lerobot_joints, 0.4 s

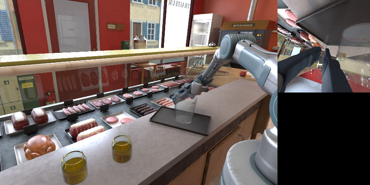R joints 44 70 61 -129 -87 45, 606 -292 90, 28 82 -51, -94 34 3, 9. Torso joints 305. Camera 43 492 473, 71 -62 -33, -65 -76 2
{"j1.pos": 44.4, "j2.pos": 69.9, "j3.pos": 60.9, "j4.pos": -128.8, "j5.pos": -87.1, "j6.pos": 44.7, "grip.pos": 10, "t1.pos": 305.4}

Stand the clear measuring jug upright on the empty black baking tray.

{"j1.pos": 44.3, "j2.pos": 70.3, "j3.pos": 60.7, "j4.pos": -128.9, "j5.pos": -87.0, "j6.pos": 44.8, "grip.pos": 0, "t1.pos": 305.4}
